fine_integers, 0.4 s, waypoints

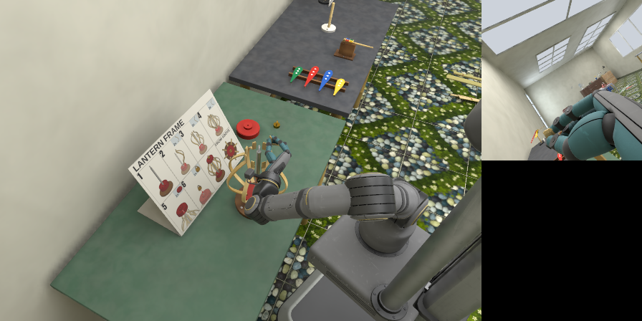R 427 88 311, 89 -45 0, -43 -87 24, 0, tips 14 34 103, 20 45 106, 3 43 104. Base. Camera -22 639 1066, 46 -44 -77, -69 -72 0
42669,8790,31113,19202,-2154,18128,0,1436,3425,10346,1957,4520,10557,327,4345,10402,0,0,0

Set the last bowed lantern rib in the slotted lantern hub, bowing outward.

42631,8713,30255,19402,-4300,18002,0,1797,6175,8878,1549,2660,9620,443,3240,9742,-6,-10,1
